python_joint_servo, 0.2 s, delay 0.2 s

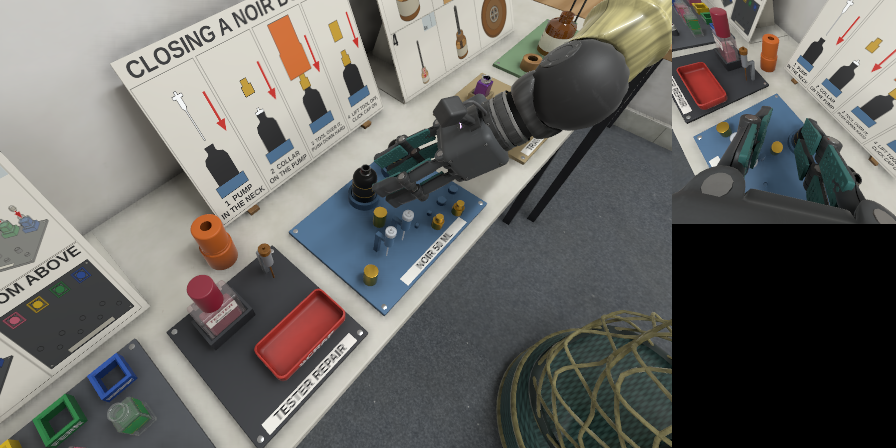R joints 116 -12 78 101 64 46 76, 520 510 123, 39 62 -68, 85 -53 0, 42. Torso joints 481. Base. Camera 241 729 524, 51 -23 -83, -44 -90 -2
arm.servo_j([2.026, -0.205, 1.367, 1.763, 1.121, 0.799, 1.319])
arm.gripper.move(0.042)
torso.move(0.481)
base.move(0.000, 0.000, 0.000)

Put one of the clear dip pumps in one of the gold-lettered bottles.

arm.servo_j([2.034, -0.201, 1.391, 1.835, 1.054, 0.817, 1.387])
arm.gripper.move(0.039)
